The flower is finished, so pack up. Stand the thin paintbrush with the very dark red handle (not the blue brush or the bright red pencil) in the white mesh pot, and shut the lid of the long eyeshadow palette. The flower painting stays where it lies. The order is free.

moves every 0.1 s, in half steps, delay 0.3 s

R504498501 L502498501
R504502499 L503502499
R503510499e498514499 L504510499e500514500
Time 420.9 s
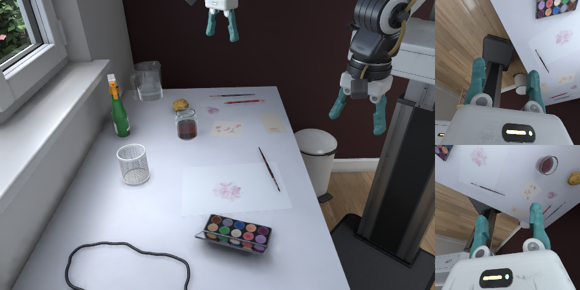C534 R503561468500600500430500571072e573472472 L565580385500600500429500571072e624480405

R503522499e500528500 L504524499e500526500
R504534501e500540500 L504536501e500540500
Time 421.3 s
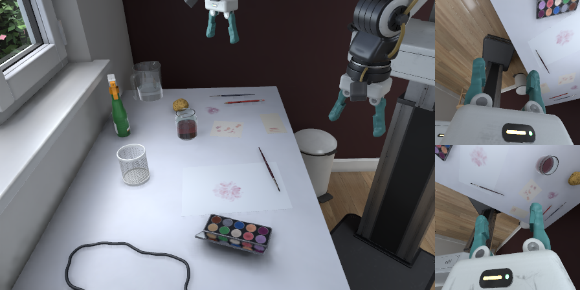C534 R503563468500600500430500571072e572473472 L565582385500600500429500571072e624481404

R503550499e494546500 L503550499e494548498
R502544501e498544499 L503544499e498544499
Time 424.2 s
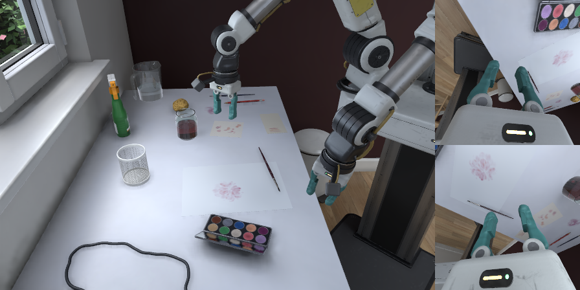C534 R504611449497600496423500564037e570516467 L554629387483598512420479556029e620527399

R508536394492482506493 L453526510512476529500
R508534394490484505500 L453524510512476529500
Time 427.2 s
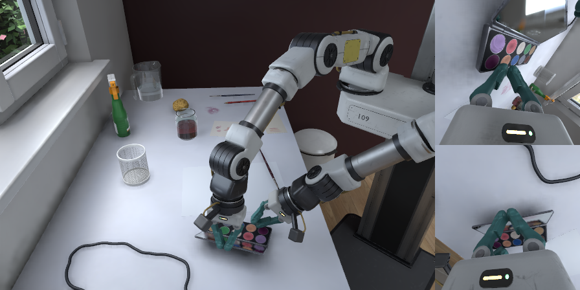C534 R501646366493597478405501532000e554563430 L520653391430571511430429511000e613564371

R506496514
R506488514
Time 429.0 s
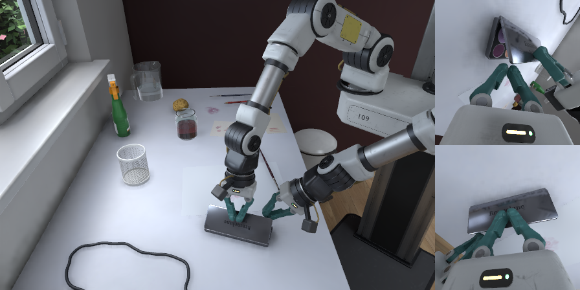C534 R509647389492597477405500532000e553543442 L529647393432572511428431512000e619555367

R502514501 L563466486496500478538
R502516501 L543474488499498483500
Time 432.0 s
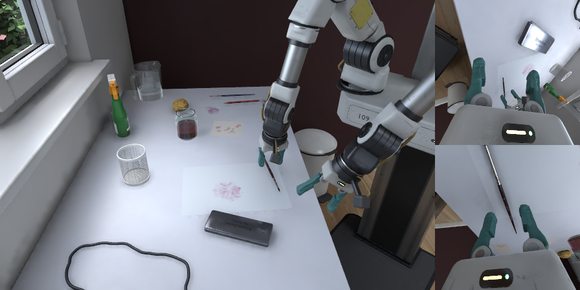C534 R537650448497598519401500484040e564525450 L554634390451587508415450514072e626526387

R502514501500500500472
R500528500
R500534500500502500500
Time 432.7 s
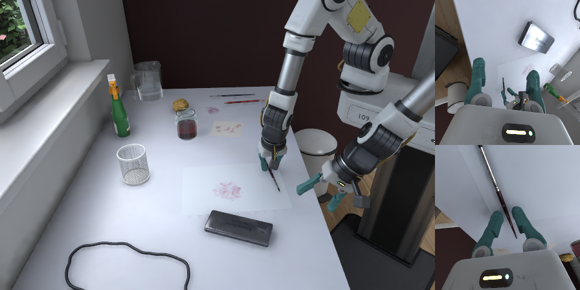C534 R537655448498598519401501485011e561529448 L554634390451587508415450514072e626526387

R502506501499500502494
R502506501500500500494
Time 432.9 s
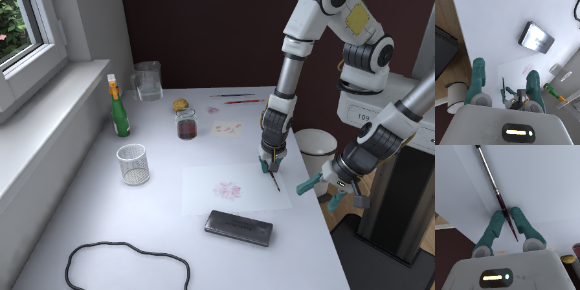C534 R537657448497598519401500485011e560531446 L554634390451587508415450514072e626526387

R502508501500500500494
R502508501500500500495
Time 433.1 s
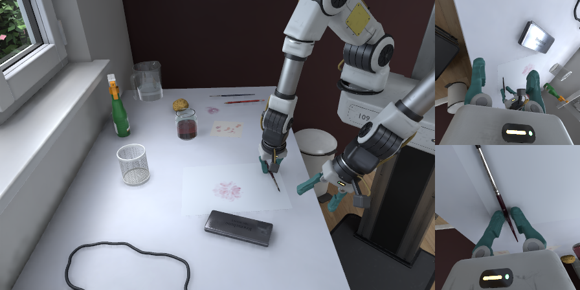C534 R537657448497598519401500485011e560531446 L554634390450587508415450514072e626526387

hold
hold
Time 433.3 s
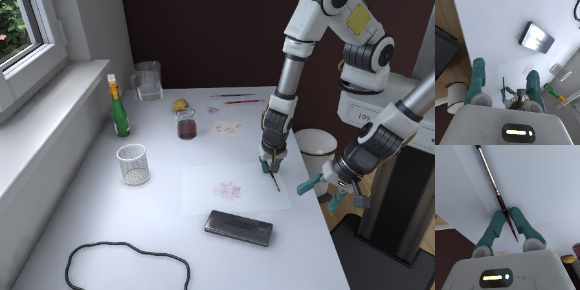C534 R537657448497598519401500485005e560531446 L554634390450587508415450514072e626526386

hold
hold
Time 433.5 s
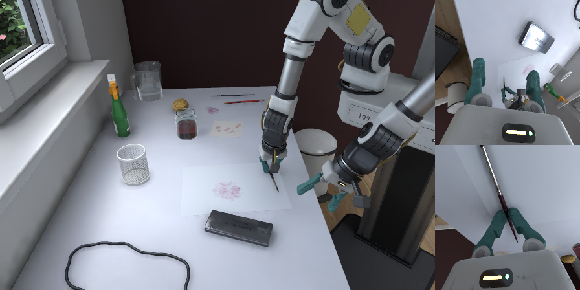C534 R537657448497598519401500485004e560531446 L554634390450587508415450514072e626526386

R500500500
R500492500
R497474501
R494456500498504499500
R488438498492512500500
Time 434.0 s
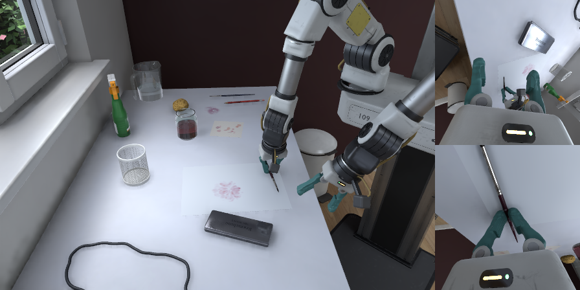C534 R537657448497598519401500485004e560531446 L554634390450587508415450514072e626526387

R480426498485518500500
R471416497477524499500
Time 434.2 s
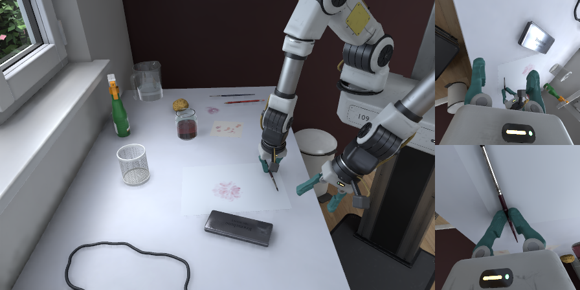C534 R536655448497598519401500485004e561530447 L553634390451587508414450514072e626526387

R462412494473526498500
R454412494471526499500
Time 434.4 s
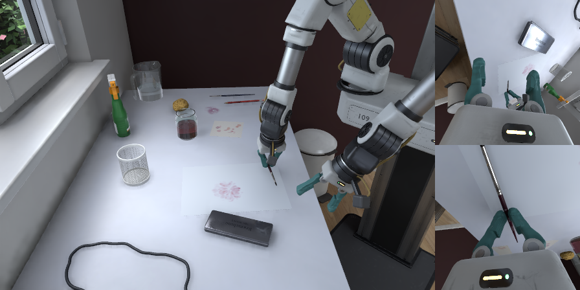C534 R535650447498599517401500488004e563526452 L554634390451587508415450514072e626526387

R446414492470526501500
R438420491470526503500
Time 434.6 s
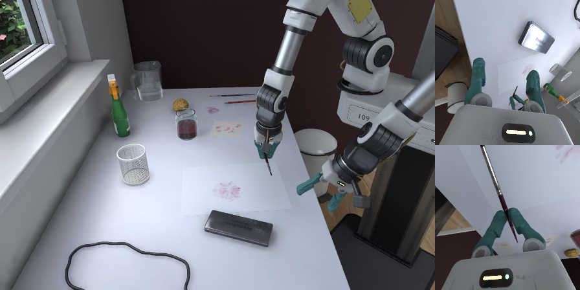C534 R532641447499600510400499496004e566520460 L554634390451587508415450514072e626526387

R430426491470528503500
R423434493471528506500
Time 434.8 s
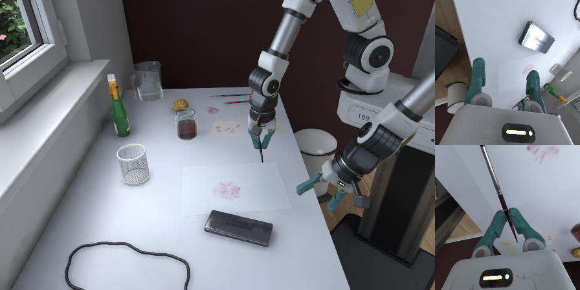C534 R528632447500600500400500506004e569517467 L554634390451587508415450514072e626526387

R416440493470526508500
R413450492472526510500
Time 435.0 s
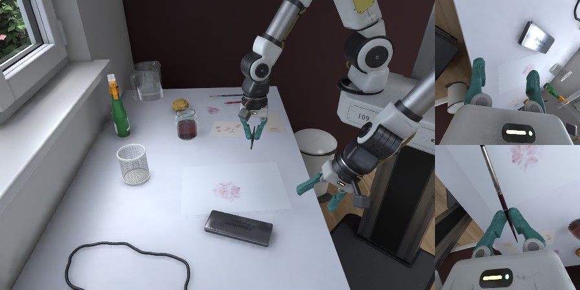C534 R521624446498599490401500515004e572515471 L554634390451587508415450514072e626526387

R406456492471526512500
R402466490473528513500
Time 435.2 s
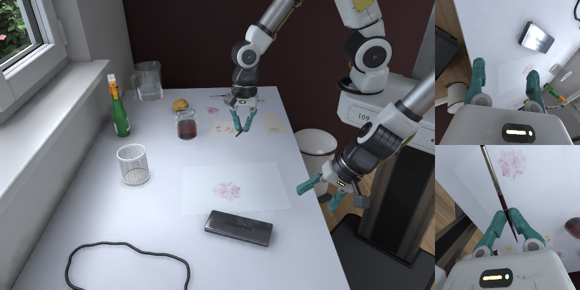C534 R513617445495598480403500525004e572514474 L554634390451587508415450514072e626526387

R400472492473528513500
R400478492474528515500
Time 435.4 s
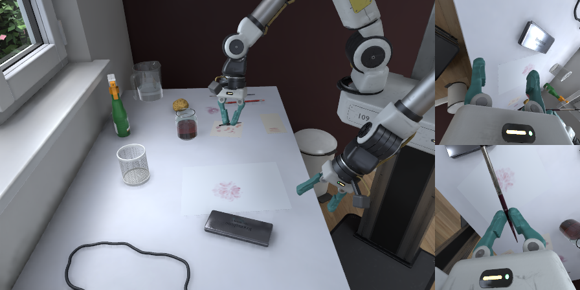C534 R504612444490595471406500533004e570515476 L554634390451587508415450514072e626526387

R400482492474526517500
R400484492475526519500
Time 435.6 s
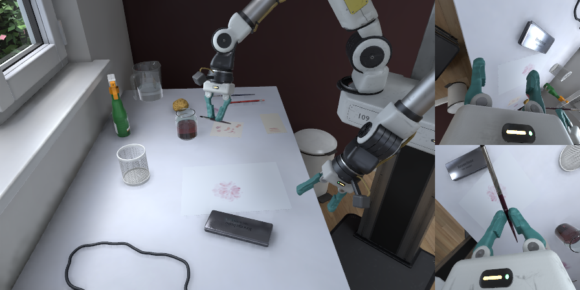C534 R494609443483592464409500542004e567518478 L554634390451587508415450514072e626526387

R397482493475528519500
R397482493477528520500
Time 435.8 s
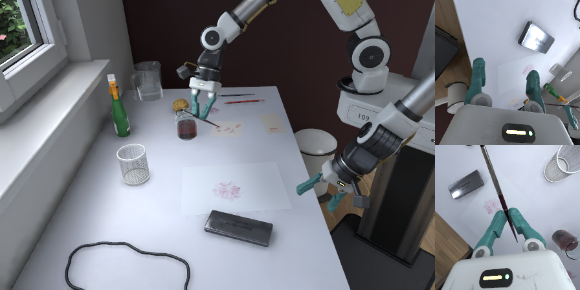C534 R484606442476587458414500551004e563521480 L554634390451587508415450514072e626526386

R397484493477528520500
R397484493478528523500
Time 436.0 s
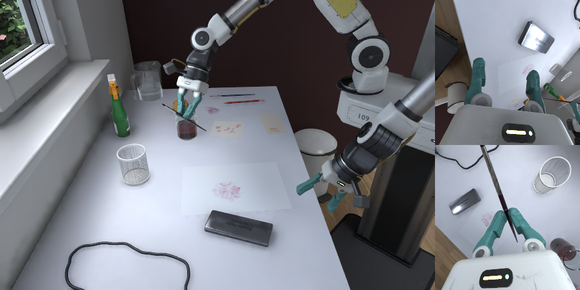C534 R473605441467582453418500558004e558525481 L554634390451587508415450514072e626526386

R397482495480528525500
R401482496482528524500
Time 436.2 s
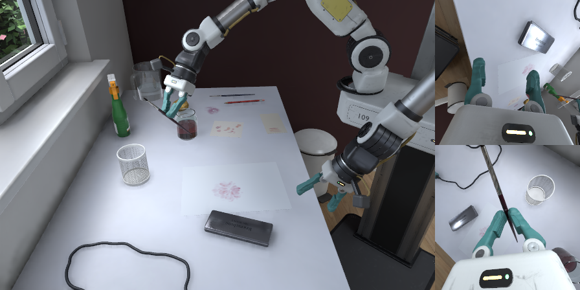C534 R462603441457575450424500566004e554529482 L554634390451587508415450514072e626526386

R405484495482526524500
R420486494487522521500
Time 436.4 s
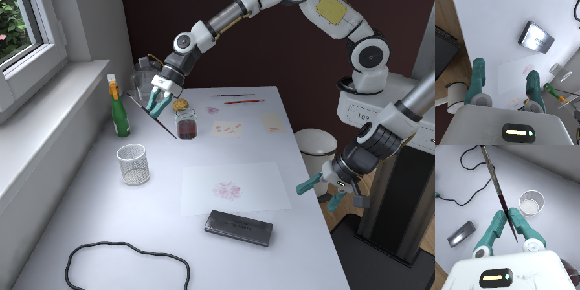C534 R452602440448568449431501572004e550535483 L554634390451587508415450514072e626526386

R436488497490520518500
R465492497495512511500
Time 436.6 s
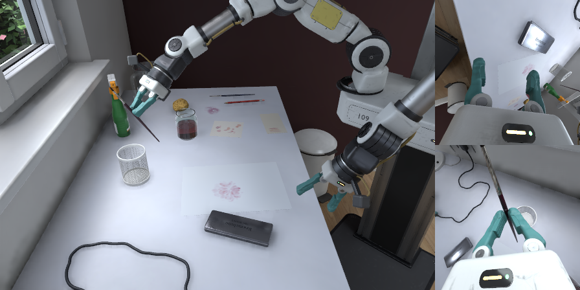C534 R441600440438560450438500578004e545541482 L554634390451587508415450514072e626526386

R490496499
R502496501499502504500
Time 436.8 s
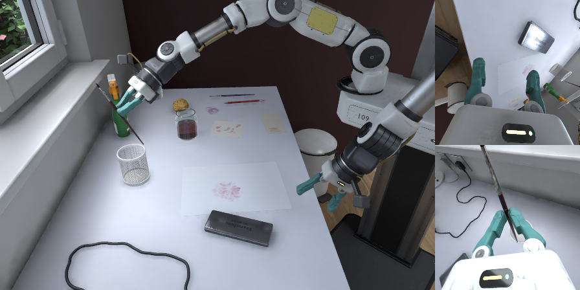C534 R432599439430553453444500583004e542547480 L553634390451587508415450514072e626526386

hold
hold
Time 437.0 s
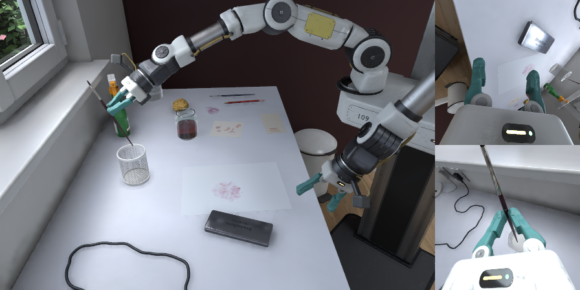C534 R428598439426550455448500585004e540551478 L553634390451587508415450514072e626526386

R503528499
R503562499
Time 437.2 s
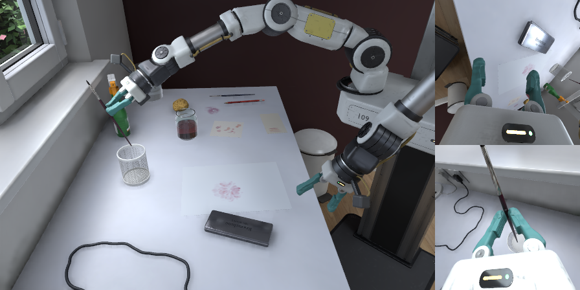C534 R427598439425549455449500586004e540551479 L554634390451587508415450514072e626526386

R502586501
R504590501
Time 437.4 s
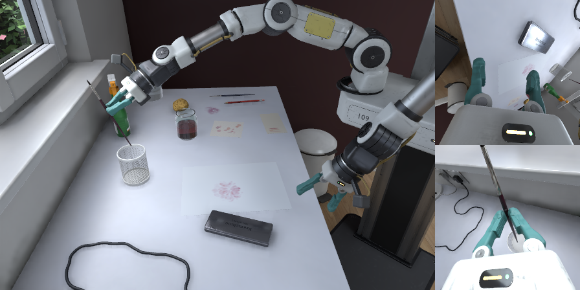C534 R427598439425548455449500586004e540551479 L554634390451587508415450514072e626526386

R504584499
R504570499500500500500
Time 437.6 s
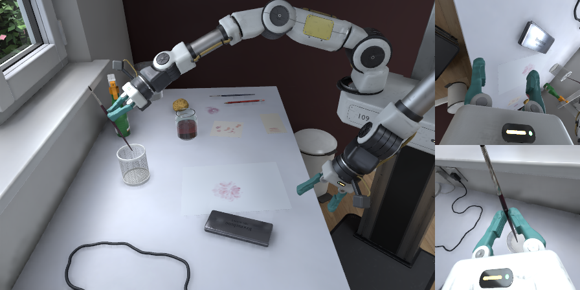C534 R427604439425548455449500586004e539555480 L554634390451587508415450514072e626526386

R504548501
R504530501500500500518
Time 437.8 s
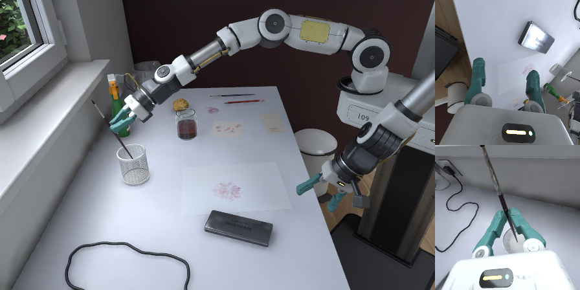C534 R427614439425548455449500586004e538561481 L553634390451587508415450514072e626526386

R504514501
hold
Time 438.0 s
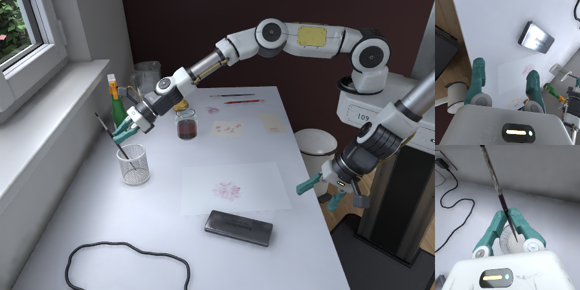C534 R427622439425548455449500586004e537567482 L553634390451587508415450514072e626526386

hold
hold
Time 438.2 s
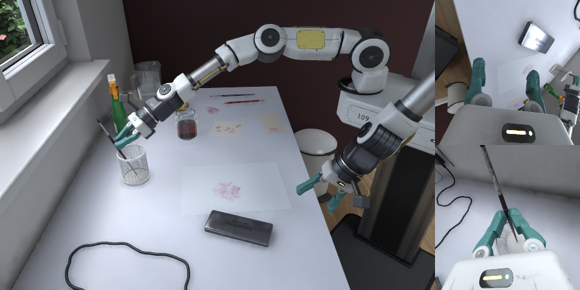C534 R427625439425549455449500586004e537570482 L553634390451587508415450514072e626526386

hold
hold
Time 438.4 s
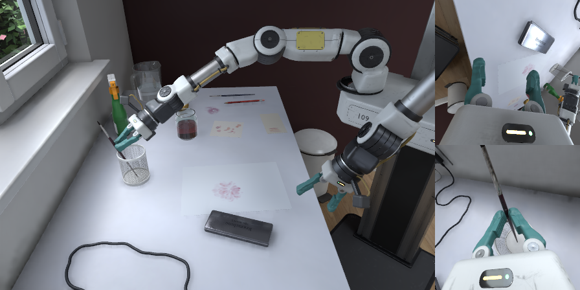C534 R427626439425549455449500586011e536571482 L554634390451587508415450514072e626526386

hold
hold
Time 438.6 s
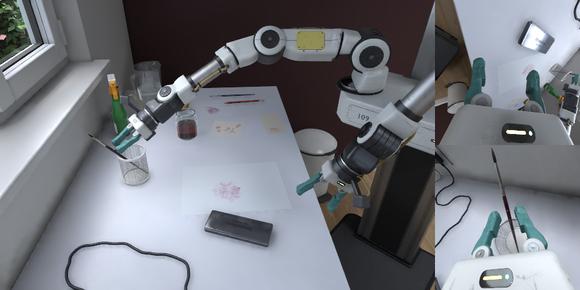C534 R427626439425549455449500586024e536571482 L554634390451587508415450514072e626526386

hold
R506496500
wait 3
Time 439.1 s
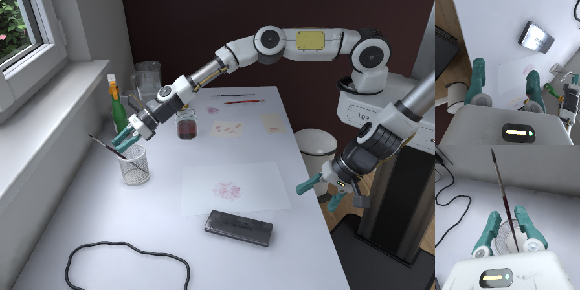C534 R427626439425549455449500586024e536571482 L554634390451587508415450514072e626526386

R515494507500500500505
R529492515500500500526
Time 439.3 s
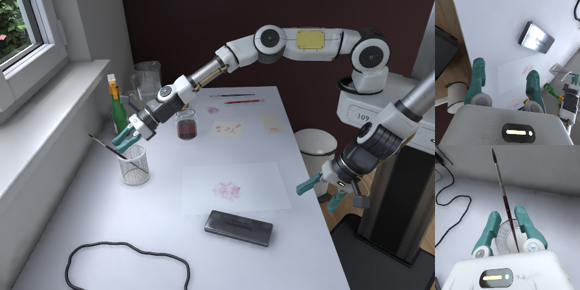C534 R428626439425549455449500586024e537570482 L554634390451587508415450514072e626526386

R549482530
R566474537500500500540
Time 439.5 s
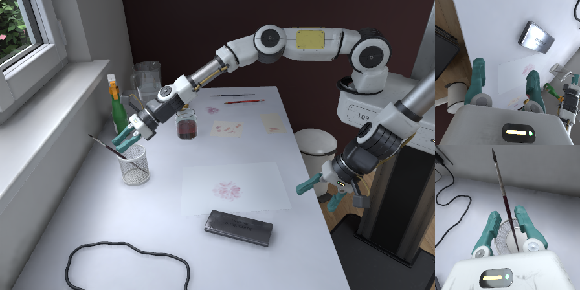C534 R428626439425549455449500586024e537570482 L553634390451587508415450514072e626526386

R578462545500500500529
R582456545
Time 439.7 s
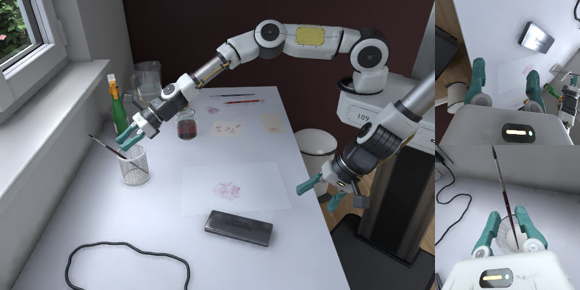C534 R431626441425549455449500586032e537568486 L553634390451587508415450514072e626526386

R573456542
R558464531
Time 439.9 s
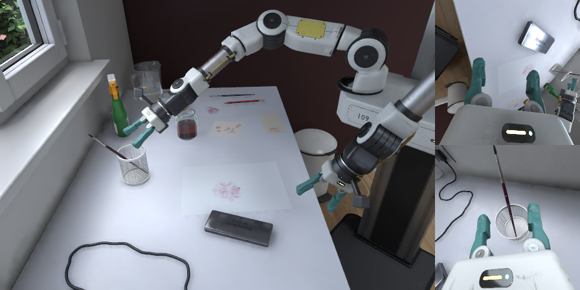C534 R438623445425549456449500586069e540564496 L553634390451587508415450514072e626526386

R533480516500498500500
R515492507
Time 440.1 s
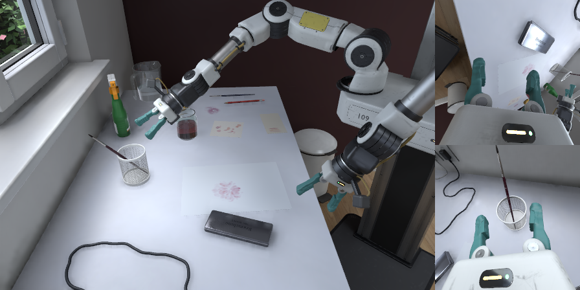C534 R446618450425549456449500586072e546559506 L554634390451587508415450514072e626526386

R504498501
hold
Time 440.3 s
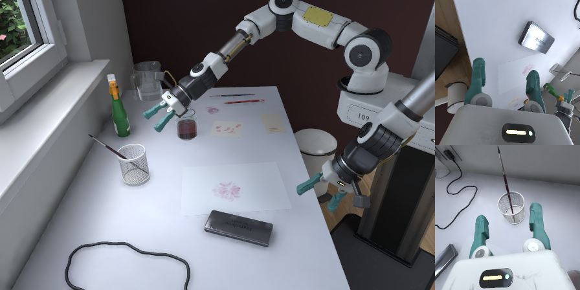C534 R451615453425549456449500586072e550555511 L554634390451587508415450514072e626526386

L500500500500500500480
L483504501500502500500
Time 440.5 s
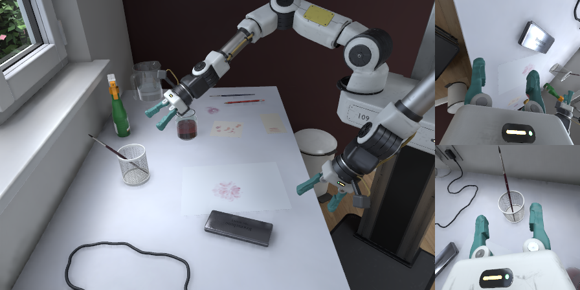C534 R452615453425549455449500586072e551555512 L554634390451587508415450514072e626526386

L461510505501508498460
L441516507499512497460
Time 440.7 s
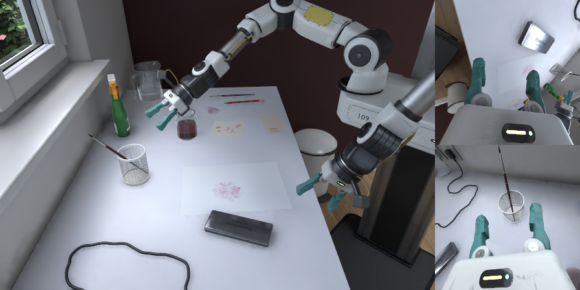C534 R452615453425549455449500586072e551554513 L553634390451587508415450514072e626526386

L429518507499512496460
L420520508499512496470
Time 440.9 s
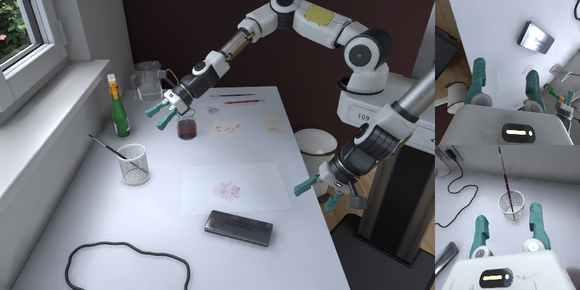C534 R452615453425549455449500586072e551554513 L551635390451587508415450515062e625527387

L413522509499514497500
L412524508499514497500
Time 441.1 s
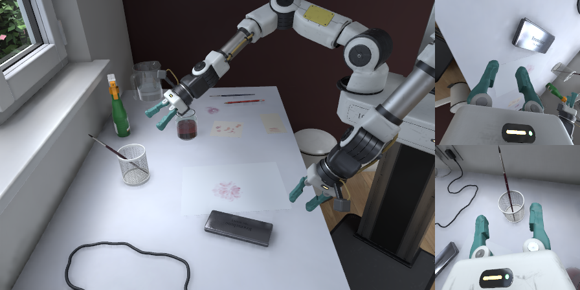C534 R452615453425549455449500586072e551554513 L544637391453587511415451519025e620530391

L416524507498512499500
L431526508498506499500
